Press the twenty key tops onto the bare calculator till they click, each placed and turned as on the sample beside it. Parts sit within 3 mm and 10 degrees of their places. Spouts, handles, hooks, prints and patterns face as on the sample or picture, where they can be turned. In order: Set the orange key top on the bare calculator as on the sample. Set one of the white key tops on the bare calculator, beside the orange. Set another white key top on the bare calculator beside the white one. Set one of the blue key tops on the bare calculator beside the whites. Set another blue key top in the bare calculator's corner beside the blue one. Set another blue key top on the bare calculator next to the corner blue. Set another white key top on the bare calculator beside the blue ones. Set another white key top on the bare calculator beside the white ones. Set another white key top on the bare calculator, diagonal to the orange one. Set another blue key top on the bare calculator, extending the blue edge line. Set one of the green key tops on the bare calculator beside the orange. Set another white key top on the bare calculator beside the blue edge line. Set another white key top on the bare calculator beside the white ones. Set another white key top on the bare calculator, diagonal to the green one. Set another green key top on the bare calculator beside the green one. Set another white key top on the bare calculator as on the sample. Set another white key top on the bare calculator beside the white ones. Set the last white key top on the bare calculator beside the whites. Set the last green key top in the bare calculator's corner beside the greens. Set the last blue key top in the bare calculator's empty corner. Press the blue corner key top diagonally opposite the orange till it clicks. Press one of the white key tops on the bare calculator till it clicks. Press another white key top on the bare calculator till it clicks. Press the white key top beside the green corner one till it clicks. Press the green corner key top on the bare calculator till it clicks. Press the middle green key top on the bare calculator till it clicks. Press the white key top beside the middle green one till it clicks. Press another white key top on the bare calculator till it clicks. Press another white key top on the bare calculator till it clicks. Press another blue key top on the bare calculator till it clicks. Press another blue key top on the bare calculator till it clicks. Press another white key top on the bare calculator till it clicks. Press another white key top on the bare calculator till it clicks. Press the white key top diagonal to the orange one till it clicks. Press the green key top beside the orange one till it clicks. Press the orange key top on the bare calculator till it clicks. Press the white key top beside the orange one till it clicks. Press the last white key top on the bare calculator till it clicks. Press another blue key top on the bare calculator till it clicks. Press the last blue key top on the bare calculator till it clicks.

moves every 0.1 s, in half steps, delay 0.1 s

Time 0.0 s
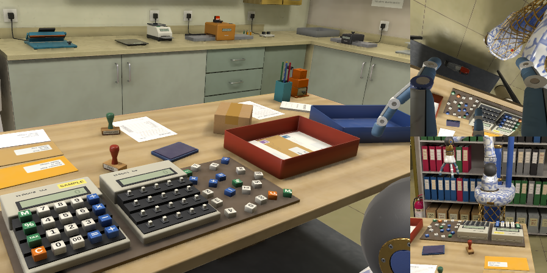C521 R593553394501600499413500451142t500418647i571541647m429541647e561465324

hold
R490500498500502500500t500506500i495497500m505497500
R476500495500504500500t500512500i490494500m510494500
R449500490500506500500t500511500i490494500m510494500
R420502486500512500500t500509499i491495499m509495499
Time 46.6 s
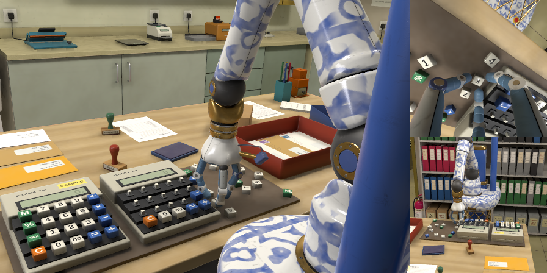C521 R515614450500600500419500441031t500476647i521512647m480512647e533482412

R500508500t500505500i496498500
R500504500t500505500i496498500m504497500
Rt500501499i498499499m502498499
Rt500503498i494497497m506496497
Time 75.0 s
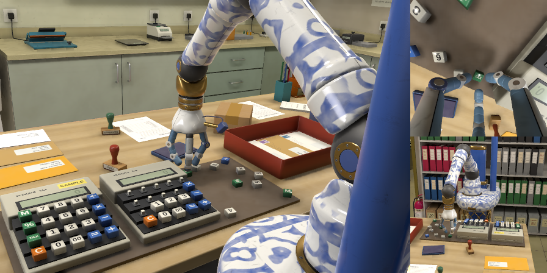C521 R496611486500600500418500443031t500476646i520511646m480512646e524500427

hold
R500510500
R501518499
R501520499
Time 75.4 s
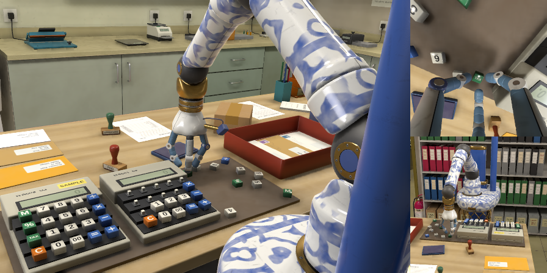C521 R496612486500600500418500443031t500476646i520511646m480512646e524500427

R500518500t500502500i499500500m501499500
R500514500t500505500i497498500m503498500
R500508500
R500504500t500505500i497498500m503498500
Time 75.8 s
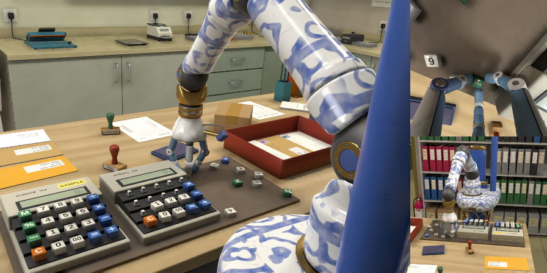C521 R496616485500600500418500443026t500480646i518510646m481511646e523502428

Ri497498500m503498500
Rt500499500i501501500m504498500
Rt500502499i498499499m503498499
R501498499t500506498i493496497m506496497
R500482497t500508497i490495496m508495496
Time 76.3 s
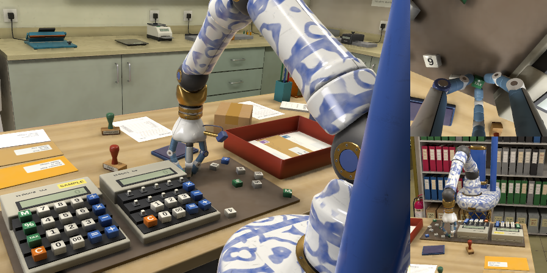C521 R496616486500600500418500443023t500481647i518510646m484510647e523502428

R499464496500506500500t500506498i493496497m506497497
R496446484500522500500
R492436474500540500500t500504498
R488446462499560499500t500505498i493496497m507496496
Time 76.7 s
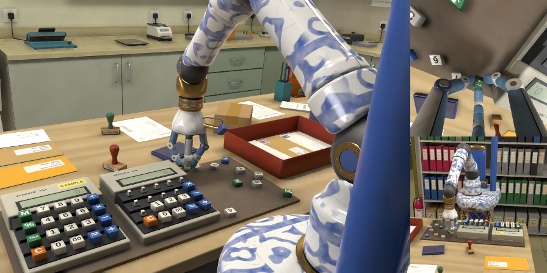C521 R496609484500600500414500450020t500484646i516509646m484509646e524497425

R483464447497578500500t500506497i492496496m509496495
R481482440499590499500i491495496m510495495
R480494436499598499500t500507496i490495495e466480444
R479500435497600500500t500506497e466486444
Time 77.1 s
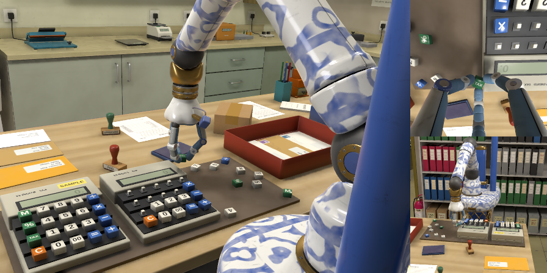C521 R492600473500600501400500504019t500484646i516509646m484509646e520489414

R480500436497600500500
R480500436499600499500
R479500435499602499500
R480500436497600500500
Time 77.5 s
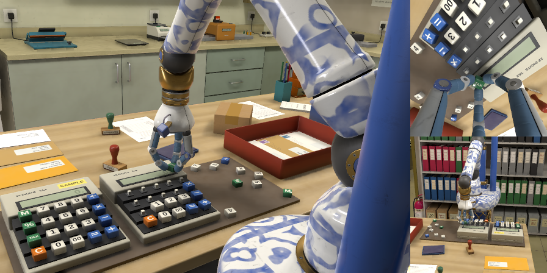C521 R487600459500600500431500572019t500484646i516509646m484509646e513486401

R480500436497600500500
R480500436499600499500
R479498435499600499500e476498434
R480498436499600499500
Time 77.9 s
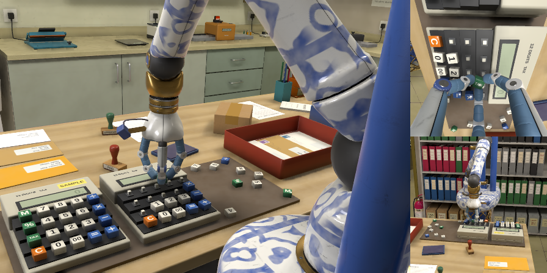C521 R482600445500600500500500600019t500484646i516509646m484509646e509484389

R480500436499598499500
R483502442500588500500
R485500450500576500500
R489500463499558499500
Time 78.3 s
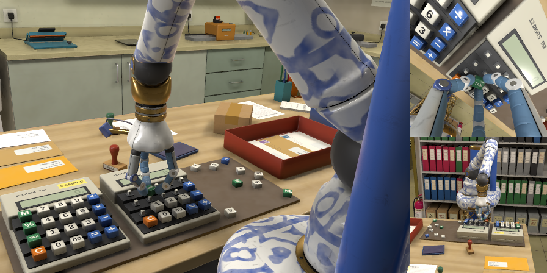C521 R478600431500600500567500574019t500484646i516509646m484509646e505484375

R492504477499540499500
R496514487500522500500
R500522494
R500516500i490496495m510496495
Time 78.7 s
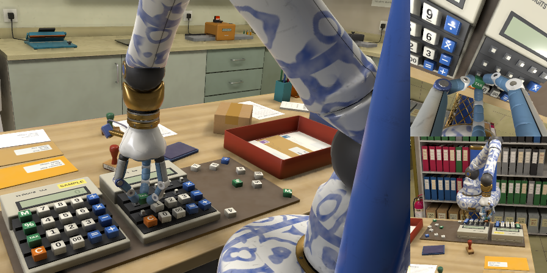C521 R476601425500600500587500550019t500484646i516509646m484509646e503486370

hold
hold
hold
hold
R501506501
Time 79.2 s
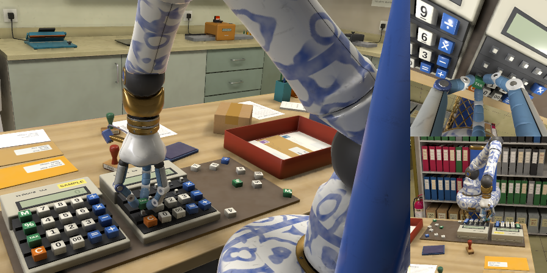C521 R476604425500600500587500549019t500484646i516509645m484509646e502487370

R500510503500498500500
R497512503
R499512501t500504498i492497497m508497497
R501510501t500501499i497499499m503499499
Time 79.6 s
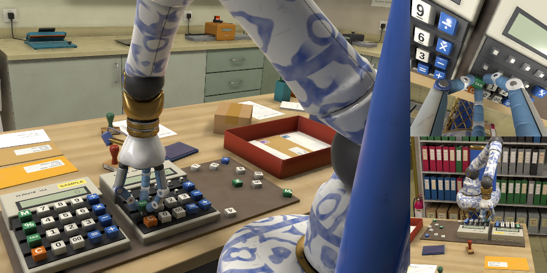C521 R476606425500600500587500549019t500484646i516509645m484509646e501488371

R501506501t500499500i501500500m499500500
R500502500t500501500i500500499m501500500
Rt500501500i499500500m501500500
hold
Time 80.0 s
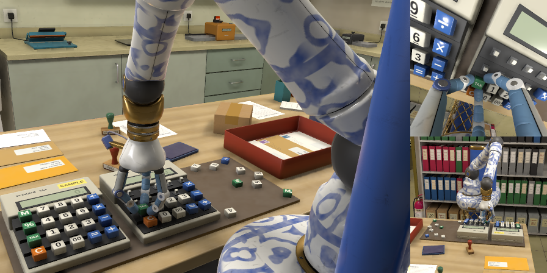C521 R476607425500600500587500549022t500483646i517509646m483510646e500488372

hold
Ri498499499m502499499
Rt500498500i501500499m499500499
Rt500496500i502501499m498501499
